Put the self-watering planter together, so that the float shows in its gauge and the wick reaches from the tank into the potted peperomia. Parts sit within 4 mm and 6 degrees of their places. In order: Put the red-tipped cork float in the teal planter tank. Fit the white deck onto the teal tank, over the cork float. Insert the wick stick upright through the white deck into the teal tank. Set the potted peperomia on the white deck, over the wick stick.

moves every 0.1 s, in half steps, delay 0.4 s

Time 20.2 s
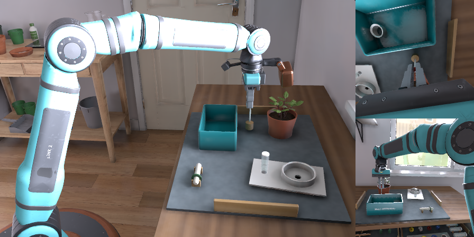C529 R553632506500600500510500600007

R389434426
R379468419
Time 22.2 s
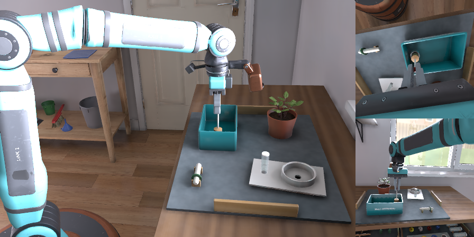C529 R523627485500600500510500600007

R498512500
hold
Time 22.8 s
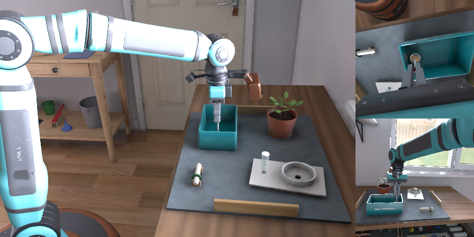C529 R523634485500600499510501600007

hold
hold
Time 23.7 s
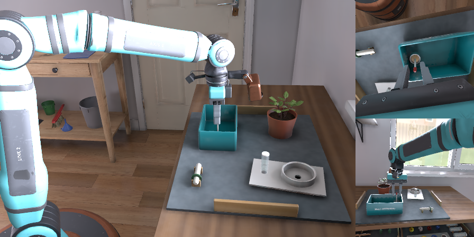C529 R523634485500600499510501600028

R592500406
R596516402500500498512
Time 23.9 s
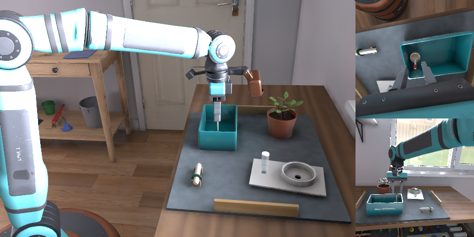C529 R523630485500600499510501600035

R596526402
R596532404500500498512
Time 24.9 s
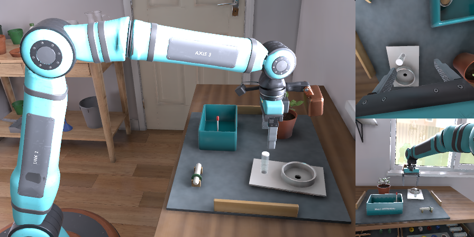C529 R558633451500600500510500600097

R521526475
hold
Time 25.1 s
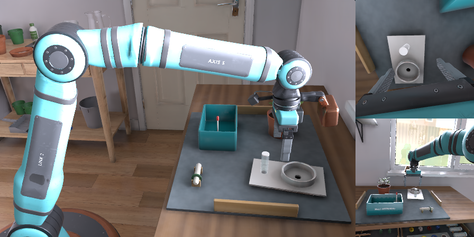C529 R566638444499600500510500600110

hold
hold
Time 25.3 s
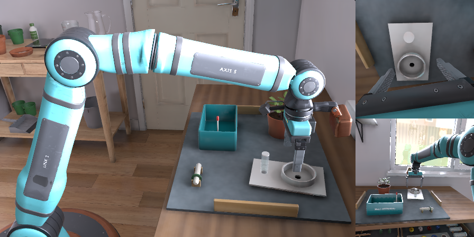C529 R571642438500600500510500600110

hold
R500510500
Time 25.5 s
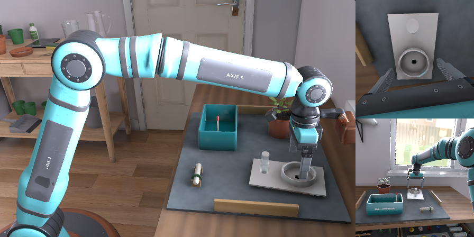C529 R574645436500600500510500600110

R500524500
R500536500
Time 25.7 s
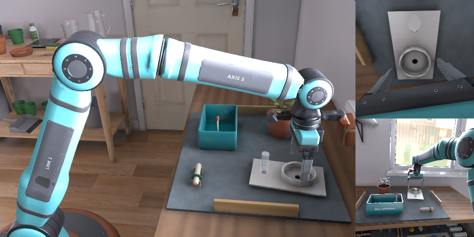C529 R574646435500600500510500600110

R500540500
R498534498
R498526498
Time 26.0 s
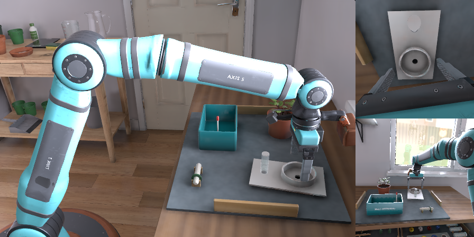C529 R574646435500600500510500600110

hold
hold
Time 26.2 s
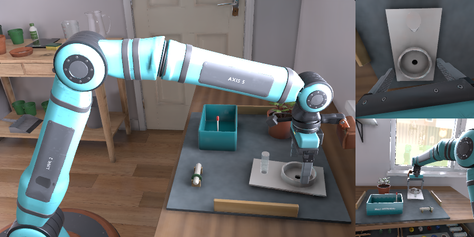C529 R575649435500600500510500600110

hold
R498498500500500498476
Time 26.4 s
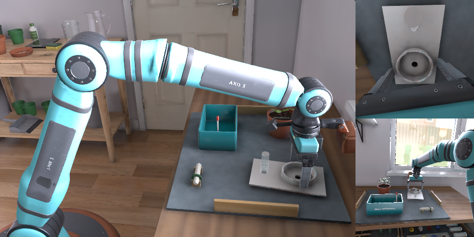C529 R575652435500600500510500600110

hold
hold
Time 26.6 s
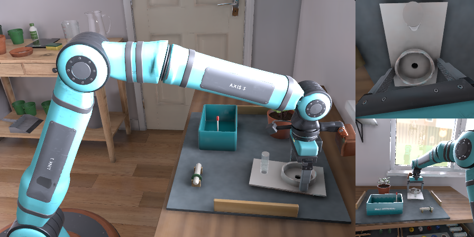C529 R575654435500600500510500600110

hold
R498494498
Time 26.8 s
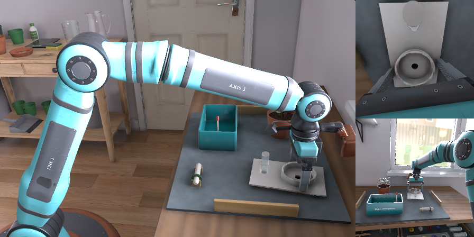C529 R575654435500600500510500600110

R498476498
R498452500
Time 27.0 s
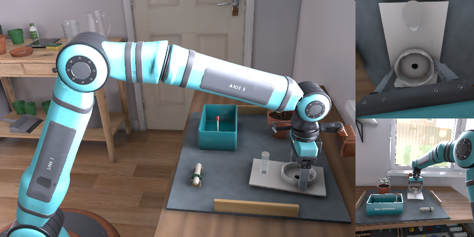C529 R575654435500600500510500600091

R494416504500498500500
R490390512500492500500
R479376529500480500500
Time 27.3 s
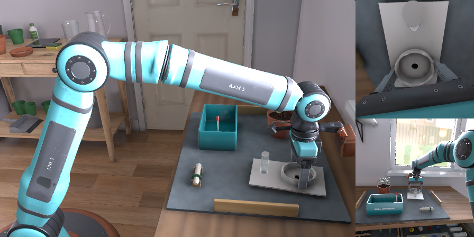C529 R575654435500600500510500600091

R468374547500468500500
R456386562500458500500
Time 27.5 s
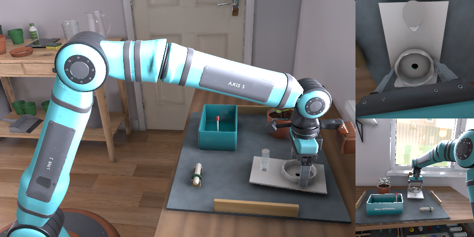C529 R575651435501600500510500600091

R451402572502452502500
R447422574502450502500
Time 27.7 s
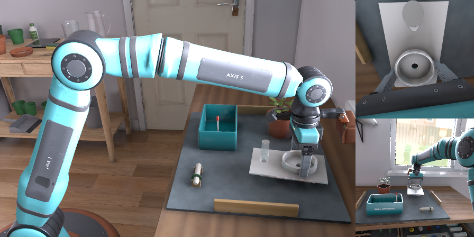C529 R574642436501600500508500600091

R447434576502448502500
R447444576500448500500
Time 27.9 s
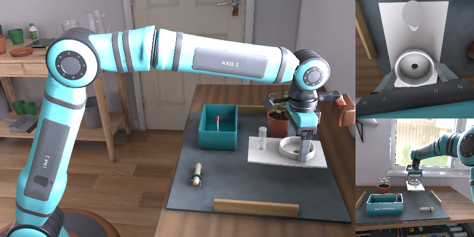C529 R572632440501600500498500600091

R447450576500448500500
R447458578500448500500
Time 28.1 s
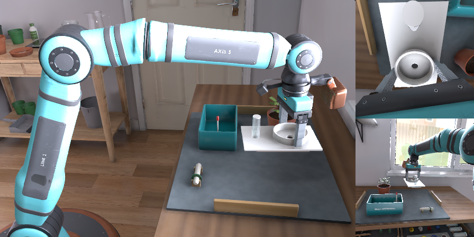C529 R568625446501600500485500599091

R447462578502448500500
R447466576502448500500
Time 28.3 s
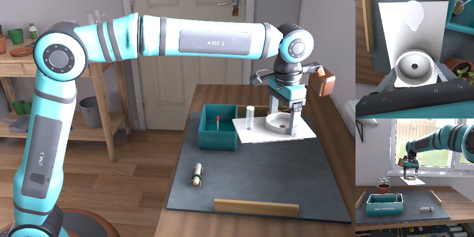C529 R564620452500600500471500596091

R447470576502450500500
R447472576500450500500
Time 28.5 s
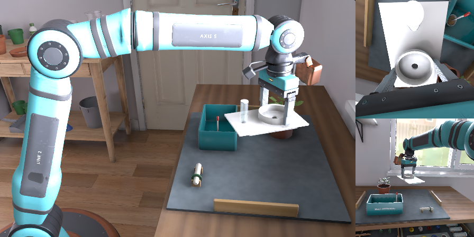C529 R560616458501600500457500590091

R447476576500450502500
R447482576500448502500
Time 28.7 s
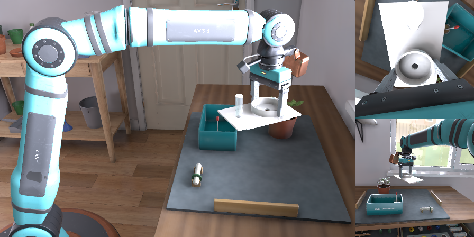C529 R556614465501600500444500583091

R447484576500448502500
R447488576502448500500
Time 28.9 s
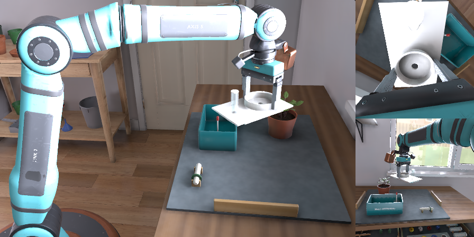C529 R552611471501600500433500574091

R447492576502448500500
R449498576502450500500
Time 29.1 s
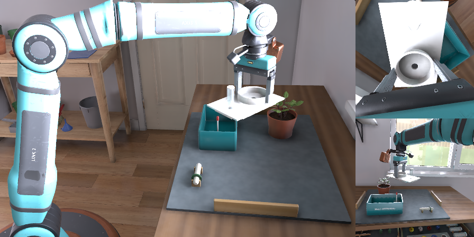C529 R548610477500600500423500564091

R447504576500450500500
R447512576500450500500
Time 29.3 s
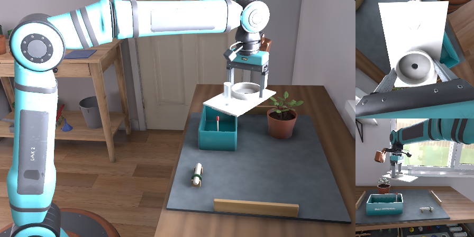C529 R544609483500600500415500552091

R447522576500448500500
R451544570500452500500
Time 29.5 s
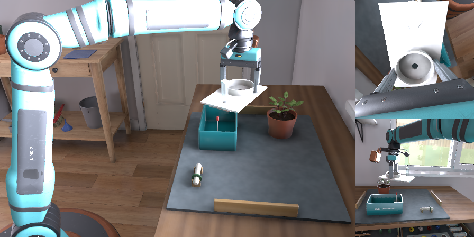C529 R540609489500600500408500539091

R458560562500458502500
R470568541500472502500
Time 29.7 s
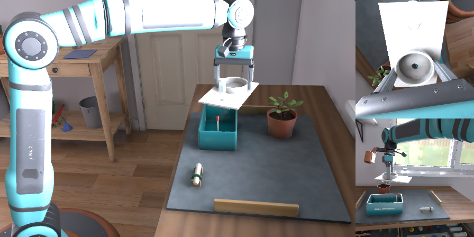C529 R536609495500600500403500526091

R483562523
R492540508502494500500
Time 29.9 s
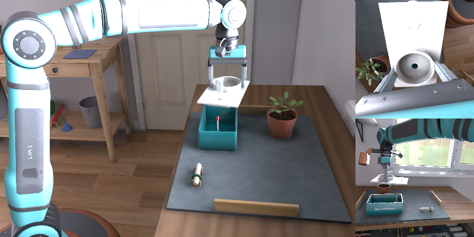C529 R532612502500600500401500512091

R496520500
hold
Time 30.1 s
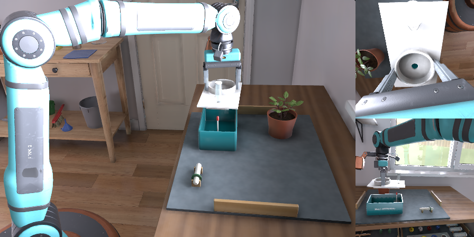C529 R529617507500600500400500500091

hold
hold
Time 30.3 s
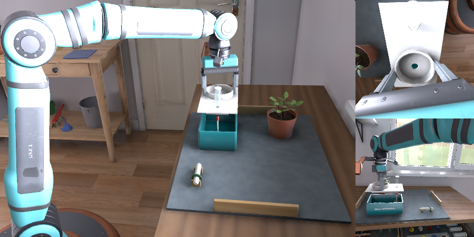C529 R527622509499600500400499496091

R498508498498500498500
R498522498
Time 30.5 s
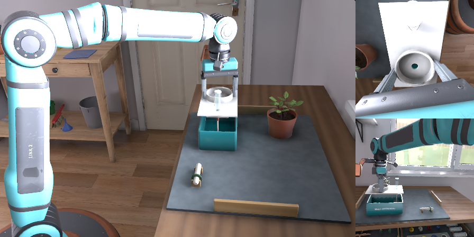C529 R527624509500600501400500495091

R498536498
R498542498
R498546498
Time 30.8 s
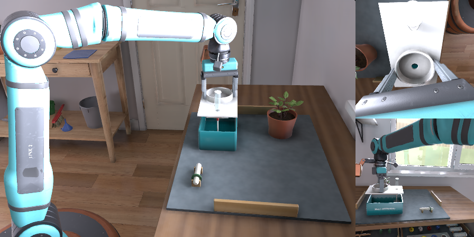C529 R527624509500600501400500495091

R498546498
R498542498
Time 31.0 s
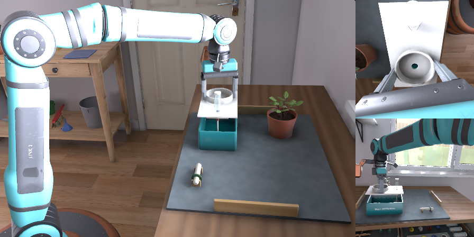C529 R527625509500600500400500495091

R498532500
hold
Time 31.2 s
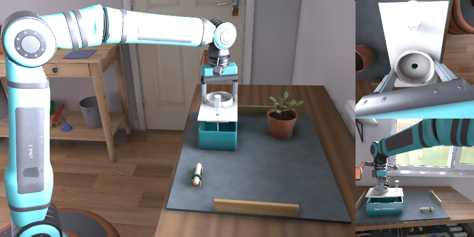C529 R527629508500600500400500495091

hold
hold
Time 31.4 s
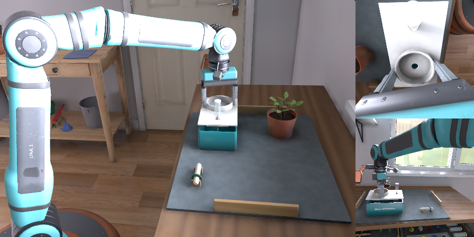C529 R527633508500600500400500495091

hold
R498498498500502500519
